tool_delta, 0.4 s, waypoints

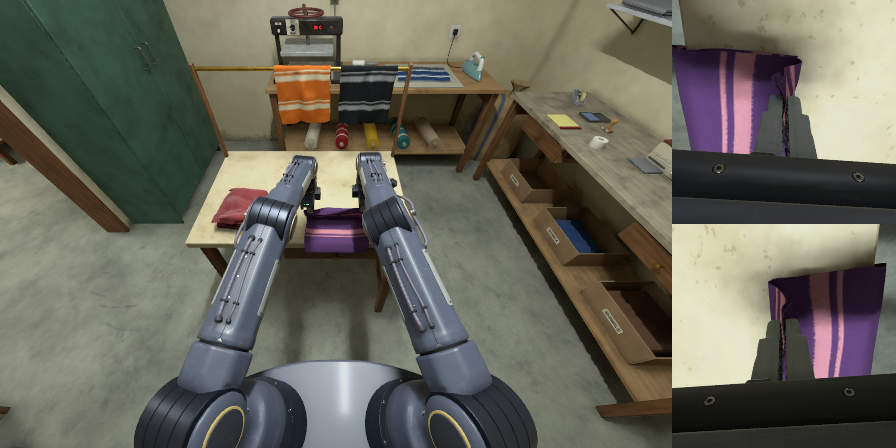R 101 693 659, 0 99 12, 0 12 -99, 3. L -100 706 663, -1 99 13, 0 -13 99, 3. Base. Head 0 50. Camera 1599, 0 77 64, 100 0 0

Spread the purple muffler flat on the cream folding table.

R500533521493500500503 L501470519508500500502 B500500500 E500500
